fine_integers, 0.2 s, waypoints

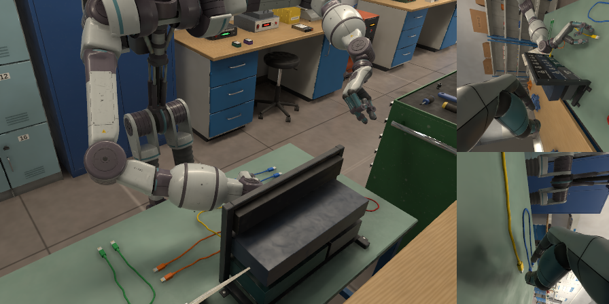R 462 131 805, 1 81 -58, -100 5 5, 13, tips 22 35 153, 23 81 155, 9 54 93. L 666 400 1123, 76 -4 -65, 0 100 -5, 12, tips 22 -35 153, 23 -81 155, 9 -54 93. Base. Camera 1205 -675 1710, -63 54 -57, 63 78 4
46204,13077,80452,-15886,17250,8727,1264,2159,3483,15324,2296,8137,15476,873,5437,9284,66558,40034,112284,-255,22734,-637,1241,2165,-3489,15291,2322,-8108,15486,880,-5431,9274,0,0,0

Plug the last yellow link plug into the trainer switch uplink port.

46135,13195,78895,-15884,17253,8731,1236,2171,3403,15336,2346,8113,15493,867,5435,9173,66611,39988,112263,-260,22732,-633,1292,2163,-3471,15293,2346,-8131,15505,797,-5402,9250,-38,-42,8
